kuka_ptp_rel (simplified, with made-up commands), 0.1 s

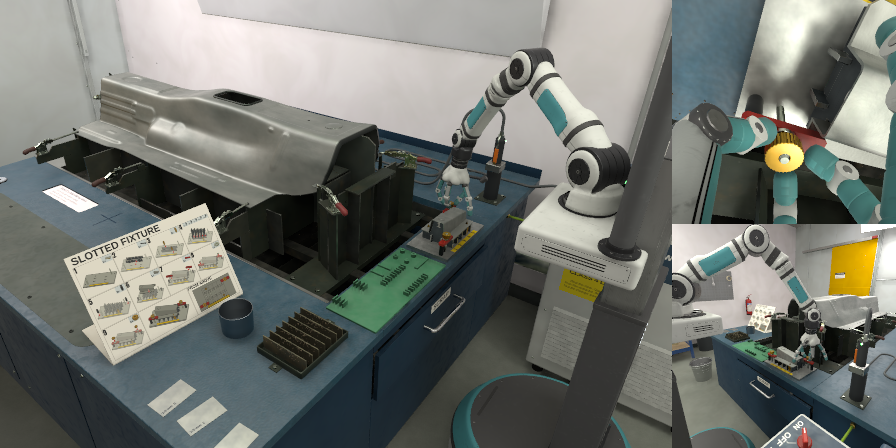R joints 30 52 92 10 35 -94, 567 -266 88, 5 8 -100, 57 82 10, 29, tips 0 -22 145, 92 -30 143, 16 15 145, -13 19 146, -91 -30 144. Torso joints 744. Base. Camera -166 1357 996, 54 -68 -50, -78 -62 0

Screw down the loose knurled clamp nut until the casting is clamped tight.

GRIP(36.9)
SET_index({index_x 6.3, index_y -2.6, index_z -5.2})
SET_middle({middle_x 0.0, middle_y -1.1, middle_z 0.6})
SET_little({little_x -3.4, little_y -0.8, little_z -2.2})
